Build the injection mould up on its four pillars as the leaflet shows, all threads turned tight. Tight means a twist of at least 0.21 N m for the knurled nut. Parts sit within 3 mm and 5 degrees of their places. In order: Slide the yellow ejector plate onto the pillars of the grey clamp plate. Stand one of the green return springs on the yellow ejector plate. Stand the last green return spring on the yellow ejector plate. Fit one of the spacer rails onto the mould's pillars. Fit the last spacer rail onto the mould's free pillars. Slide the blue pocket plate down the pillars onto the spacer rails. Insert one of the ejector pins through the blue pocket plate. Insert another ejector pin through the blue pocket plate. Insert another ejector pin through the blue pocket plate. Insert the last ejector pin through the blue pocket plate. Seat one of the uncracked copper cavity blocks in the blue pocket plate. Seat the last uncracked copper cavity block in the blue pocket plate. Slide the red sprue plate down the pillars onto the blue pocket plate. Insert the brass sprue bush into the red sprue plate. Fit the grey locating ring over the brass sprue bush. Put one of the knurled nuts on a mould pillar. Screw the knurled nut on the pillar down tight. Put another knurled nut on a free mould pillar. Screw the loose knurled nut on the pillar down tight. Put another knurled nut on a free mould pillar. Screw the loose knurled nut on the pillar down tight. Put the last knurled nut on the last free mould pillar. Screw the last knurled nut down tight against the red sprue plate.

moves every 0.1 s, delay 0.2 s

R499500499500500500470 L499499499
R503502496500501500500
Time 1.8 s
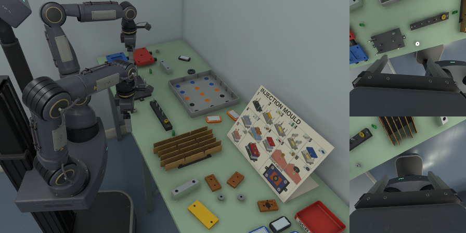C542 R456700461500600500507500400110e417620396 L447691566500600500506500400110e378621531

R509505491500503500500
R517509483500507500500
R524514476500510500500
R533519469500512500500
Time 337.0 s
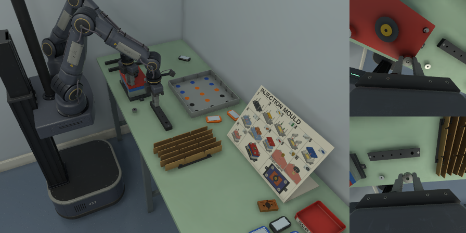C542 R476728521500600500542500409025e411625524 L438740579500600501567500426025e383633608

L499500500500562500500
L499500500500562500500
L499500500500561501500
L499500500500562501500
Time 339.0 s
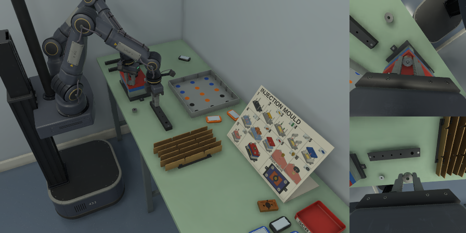C542 R476728522500600500542500409025e411625524 L438740579500600500407500538027e393645632

L498500500500554500500
L498500500500551500500
L498499500500534500500
L499499501500514500500
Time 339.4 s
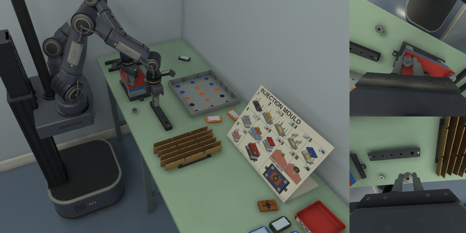C542 R476728522500600500542500409025e411625524 L438740579500600500437500578027e395648635

hold
L499499501500501500500
hold
hold
L499499501500521500500
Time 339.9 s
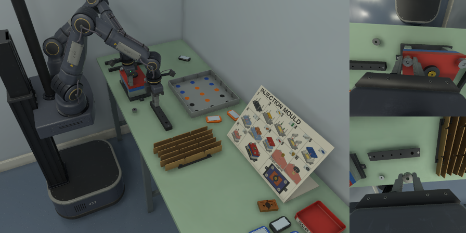C542 R476728521500600500542500409025e411625524 L438740579500600500463500593027e396650637

L499500501500541500500
L499500501500551500500
L498500501500547500500e506515511
L498500501500532500500
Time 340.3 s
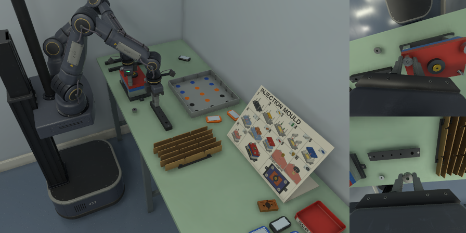C542 R476728522500600500542500409025e411625524 L438740579500600500499500600026e397652639

hold
hold
hold
L499500500500518500500
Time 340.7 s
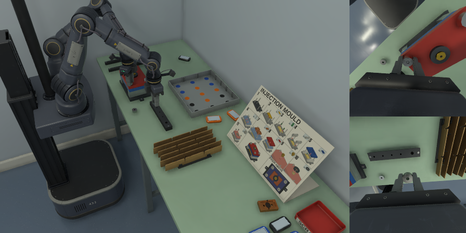C542 R476728522500600500542500409025e411625524 L438740579500600501534499594027e398656641

L499500501500532500500
L499500500499525500500
hold
L499500500500501500500
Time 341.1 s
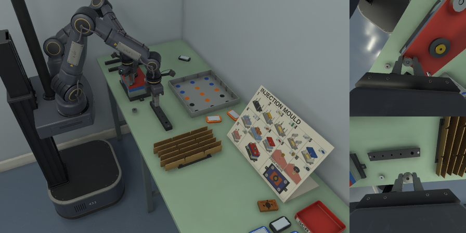C542 R476728522500600500542500409025e411625524 L438740579500600501559500581027e399657642

hold
L499500500500500500511
hold
hold
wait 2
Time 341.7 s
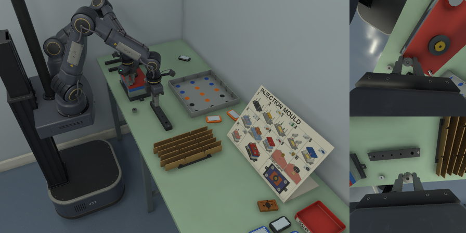C542 R476728522500600500542500409025e411625524 L438740579500600500562500579026e399658643

hold
L499499501500496500500
L499499501500478500500
L499499500500458499500
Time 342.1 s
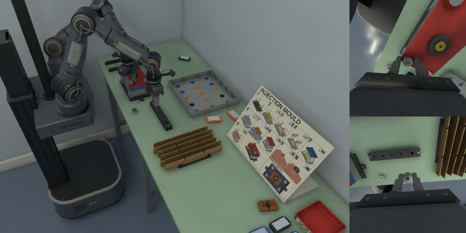C542 R476728522500600500542500409025e411625524 L438740579500600500561500579037e399658643

L498499500500448499500
L498499500500446500500
L499499500500446500500e496490491
L500499500500445500500
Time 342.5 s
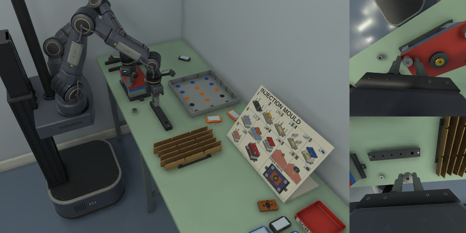C542 R476728522500600500542500409025e411625524 L438740579500600500506500600037e397654640

L499499500500446500500
L499499501500447500500
L498499500500447500500
L498499500500446500500
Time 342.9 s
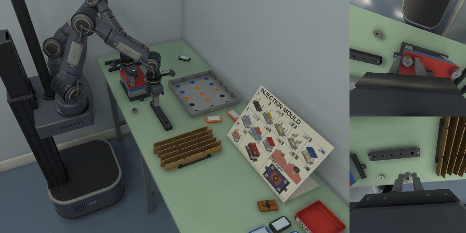C542 R476728522500600500542500409025e411625524 L438740579500600500434500575037e395649636

L499499500501446500500
L499500501500449500463
L499499501500467500500
L499499501500488500500
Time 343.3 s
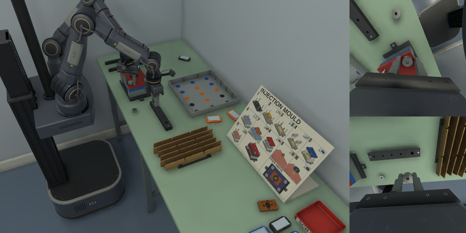C542 R476728522500600500542500409025e411625524 L438740579500600501400500507037e392644630

L499499500
hold
hold
L499500500500504500500
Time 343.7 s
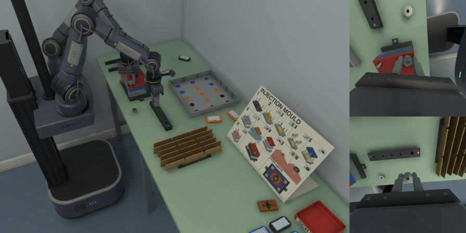C542 R476728522500600500542500409025e411625524 L438740579500600500401500487026e391642628

L499500500500522500500
L498500500500542500500
L498500501500553500500
L498500501500553500500
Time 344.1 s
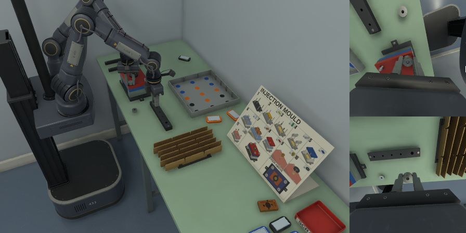C542 R476728521500600500542500409025e411625524 L438740579500600500400500507026e392643629

L498500500500534500500e506510512
hold
L498500501500503500500
hold
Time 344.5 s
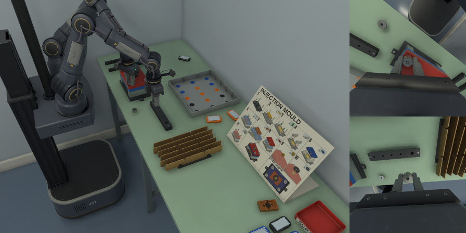C542 R476728521500600500542500409025e411625524 L438740579500600501422500562026e394647634

hold
L499500501500521500500
L499500501500543500500
L499500501500555500500
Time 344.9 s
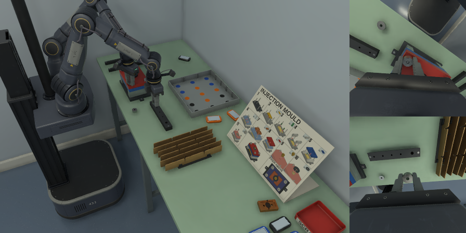C542 R476728521500600500542500409025e411625524 L438740579500600500424500565026e395647634

L498500501500553501500
L498500501500535500500
L499500501500513500500
L499499501500503500500
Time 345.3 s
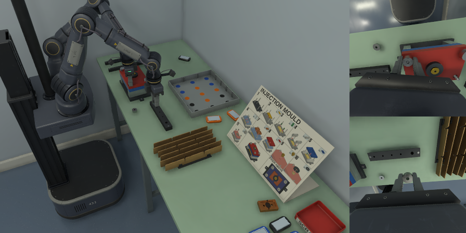C542 R476728522500600500542500409025e411625524 L438740579500600500485500599027e397652638

hold
hold
L499500501500522500500
L499500501500544500500
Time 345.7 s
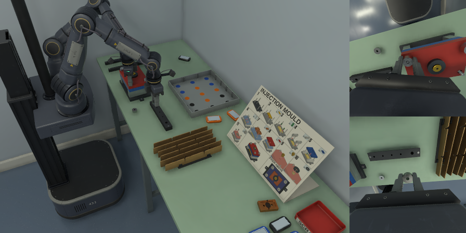C542 R476728521500600500542500409025e411625524 L438740579500600500491500600026e397652639

L498500501500554500500
L498500501500553500500
L499500501500535500500e504512508
hold
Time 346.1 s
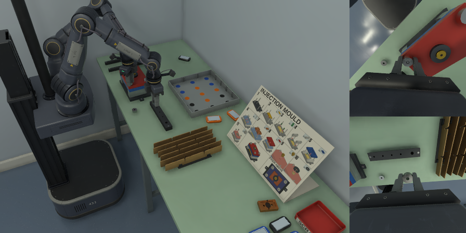C542 R476728522500600500542500409025e411625524 L438740579500600501546500589028e399656641

hold
hold
L499499500500500500511
hold
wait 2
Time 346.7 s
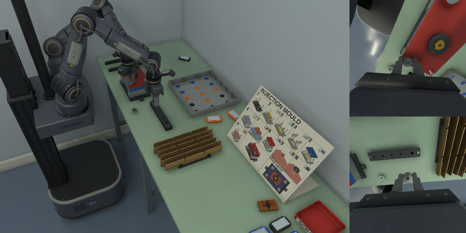C542 R476728522500600500542500409025e411625524 L438740579500600501565500576025e400659643

hold
hold
L499500500499488499500
L499499500500467499500
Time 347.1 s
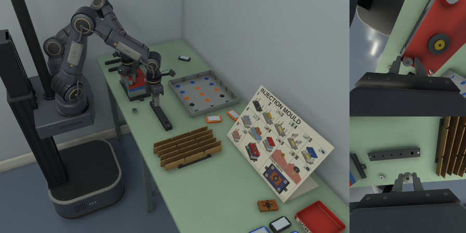C542 R476728522500600500542500409025e411625524 L438740579500600501565500576037e400659643

L499499500500451500500
L499499500500446500500
L499499501500447500500
L498499501500445500500
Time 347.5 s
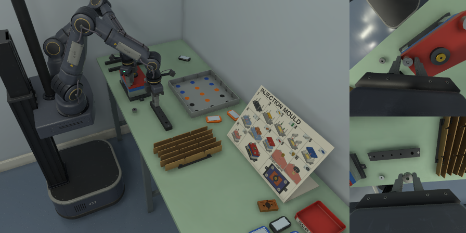C542 R476728522500600500542500409025e411625524 L438740579500600500521500598037e398655641

L499499500500446500500e495489491
L499499499500445500500
L499499500500446500500
L499499500501445500500
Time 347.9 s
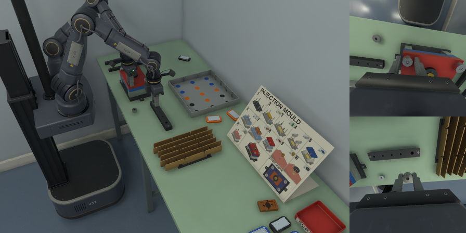C542 R476728522500600500542500409025e411625524 L438740579500600500446500584037e396650637

L498500500501446500500
L499500500500446500500
L499499501500458499463
L499499501500479500500
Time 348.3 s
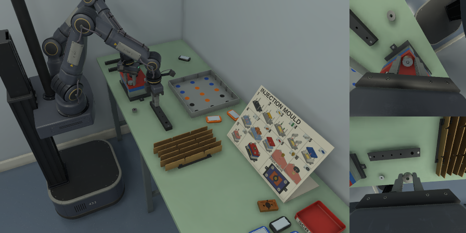C542 R476728522500600500542500409025e411625524 L438740579500600501402500520037e393644631

L498499500500494500500
hold
hold
hold
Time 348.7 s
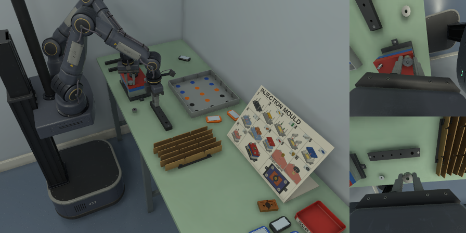C542 R476728522500600500542500409025e411625524 L438740579500600500400500492026e392642628

L498499500500512500500
L498499500500533500500e506510512
L498499501500549500500
L498500501500557500500
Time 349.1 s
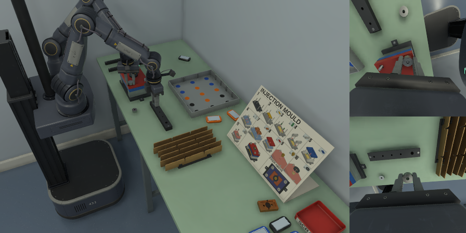C542 R476728522500600500542500409025e411625524 L438740579500600501400500502026e392642628

L498500500500546500500
L498500500500525501500
hold
hold
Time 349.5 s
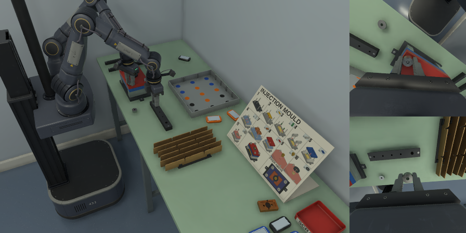C542 R476728522500600500542500409025e411625524 L438740578500600500423500564026e394647634

hold
L499500501500521500500
L499500501500544500500
L498500501500556500500
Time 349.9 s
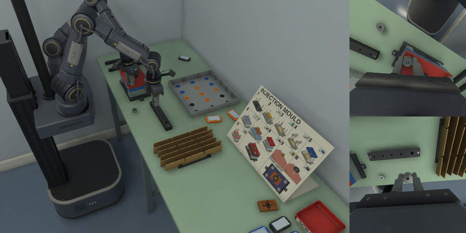C542 R476728521500600500542500409025e411625524 L438740579500600500426500568025e395648635

L498500501500552500500
L499500501500534500500
hold
hold
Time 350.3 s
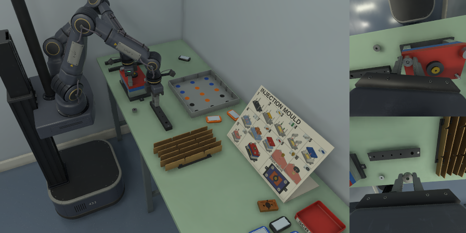C542 R476728521500600500542500409025e411625524 L438740579500600500489500599027e397652638

hold
L499500501500522500500
L499500501500544500500
L498500501500555500500
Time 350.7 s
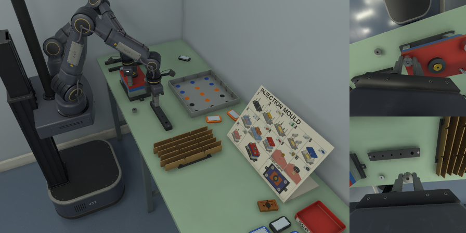C542 R476728521500600500542500409025e411625524 L438740579500600500497500600025e397653639

L498500501500553500500e506516511
L499500501500535500500
L499500500500515500500
hold
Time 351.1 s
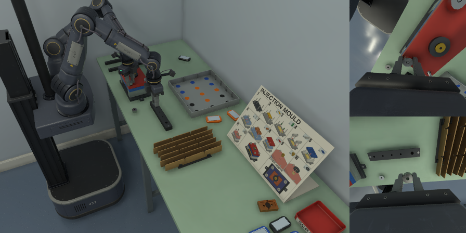C542 R476728522500600500542500409025e411625524 L438740579500600501563500577026e399658642

hold
hold
hold
L499500500499500500512
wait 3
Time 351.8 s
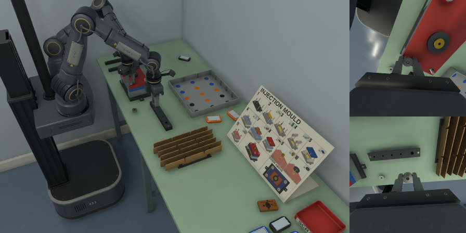C542 R476728522500600500542500409025e411625524 L438740579500600501568500573025e400659643

hold
hold
L499499500500488499500
L499498501500467499500
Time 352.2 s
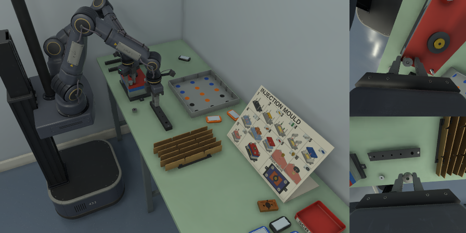C542 R476728522500600500542500409025e411625524 L438741579500600500568500573037e400659643

L498498500500451500500
L498499500500447500500
L499499500500446500500
L499499501500446500500e496490491
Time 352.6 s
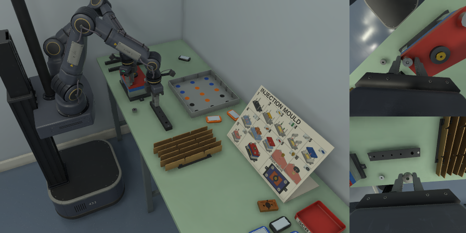C542 R476728522500600500542500409025e411625524 L438740579500600500525500597037e398656642

L499499500500445500500
L499500500500445500500
L499499500500445500500
L499499500500446500500
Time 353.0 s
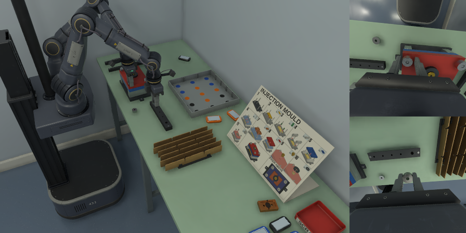C542 R476728522500600500542500409025e411625524 L438740579500600500450500586037e396650638

L499499501501447500500
L499499501501445500500
L499499500500457500463
L499499500500479500500
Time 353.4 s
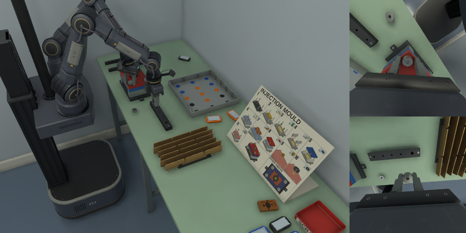C542 R476728522500600500542500409025e411625524 L438740579500600501403500525037e393645632

L499500500500495500500
hold
hold
hold
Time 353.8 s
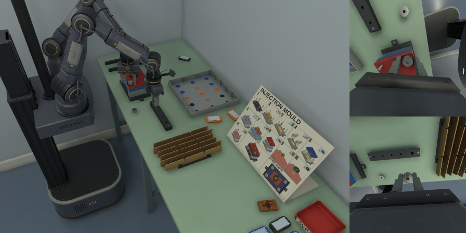C542 R476728522500600500542500409025e411625524 L438740579500600501400500496037e392643629

hold
hold
L498499501500512500500
L498499501500533500500
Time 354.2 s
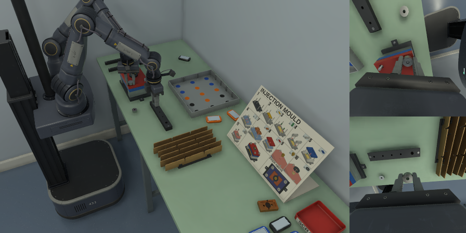C542 R476728522500600500542500409025e411625524 L438740579500600501400500496025e392643629

L499499500500549500500
L498499500500556500500e509515517
L498499500500545500500
L499500501500524500500
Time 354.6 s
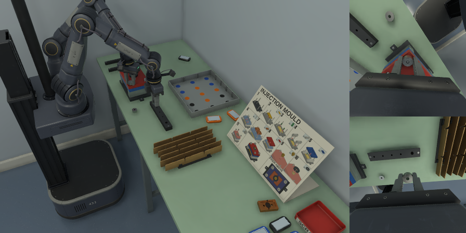C542 R476728522500600500542500409025e411625524 L438740579500600501410500544028e393645631

hold
hold
hold
L498500500500505500500
L498500500500509500500
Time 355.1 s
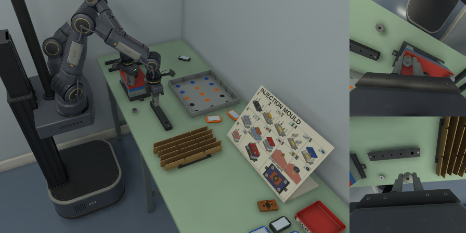C542 R476728522500600500542500409025e411625524 L438740579500600501428500569025e395648635

L498500500500508500500
hold
hold
L499500501500502500512
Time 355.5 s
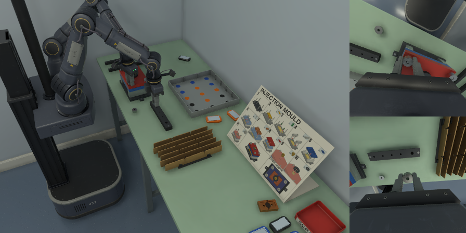C542 R476728522500600500542500409025e411625524 L438740579500600501433500574025e395648635

hold
hold
hold
R498499501500499500500 L499497500
R497499504500494500500 L498490500
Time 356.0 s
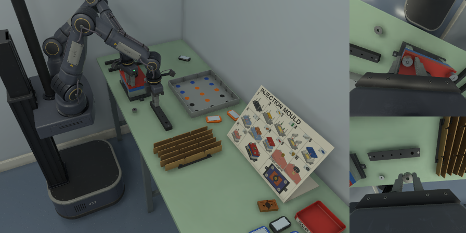C542 R476728522500600500542500409025e411625524 L438741579500600501433500575037e395648636

R496498509500488500500 L498481502500499500500
R495498515500480500500e497499502 L494475507500493500500
R493498520500472500500 L489474516500486500500
R491498526500464500500 L482482527500476500500
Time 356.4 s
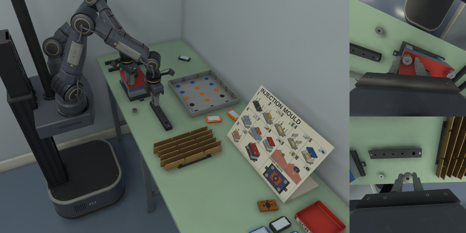C542 R476728523500600500549500413025e411625523 L438737579500600501434500575037e394647636

R490497531500458499500 L477490536500468500500
R489497534500454499500 L471495544500461500500
R488497535500451500500 L468496549500456500500
R488498535500451500500 L467496550500454500500
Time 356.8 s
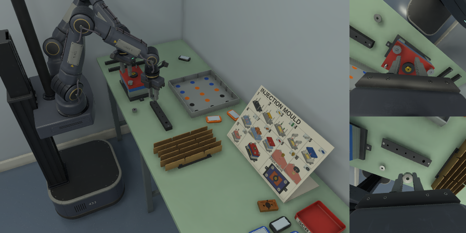C542 R473727533500600500584500446025e409624523 L432729589500600501414500551037e383639641

R488498535501451500500e501501504 L467496551500453500500
R489498534501452500500 L467496550500453500500
R489497534500451500500 L466496551500453501500
R489497534500451500500 L466496551500453501500
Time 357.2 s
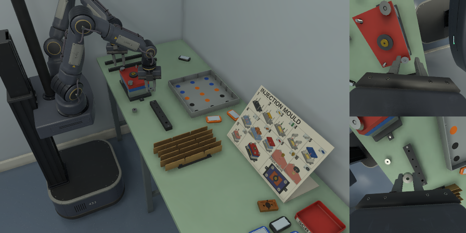C542 R468727548500600500599500514025e409624523 L419728610501600500401501488037e362630647

R489498534500451500500 L467496551500453500500
R489498534500451500500 L467496551500453500500
R489498533500452500500 L468496550500455500500
R489498534501452500500e506504510 L467496550500454501500
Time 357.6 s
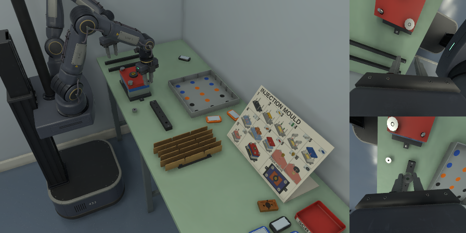C542 R464726562500600500566500575025e410625525 L405726632500600500431500427037e341625646

R489498533501453500500e506504512 L468496549500455501500
R489498532501455500500 L470496546501458501500
R491499527500460500500 L473496540501463500500
R493501522500467500500 L479499532501470500500
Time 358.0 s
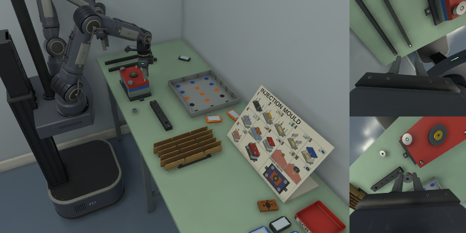C542 R460725577500600500502500600025e413626529 L392725653500600499491499400037e328623642

R494504517501475500500 L484502525501477500500
R496509510501485500500 L490509515500486501500
R498513503500494500500 L495513506500494501500
R499510500 L498510501
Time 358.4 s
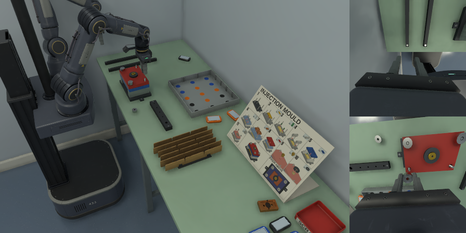C542 R457726587500600500454500589025e417629532 L383725667501600500537500407037e324622640

hold
hold
hold
hold
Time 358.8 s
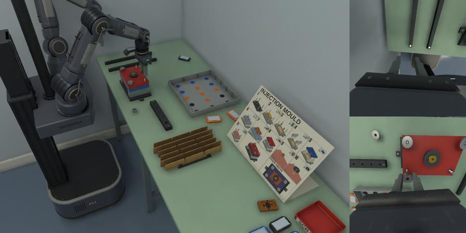C542 R457730588500600500449500586025e418630534 L382729669500600500542500409037e326623642

hold
R500499498 L500500498
R500499497 L501500498
hold
R500500499 L500499499
hold
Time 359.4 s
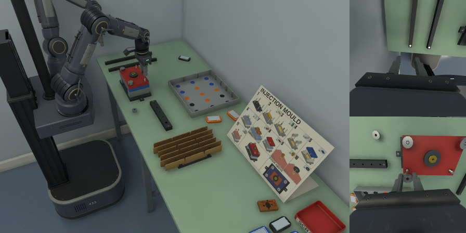C542 R457730588500600500449500586025e418630534 L382729669500600500542500409037e326623642

hold
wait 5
R499504498
R499510498501499500500
R499513498
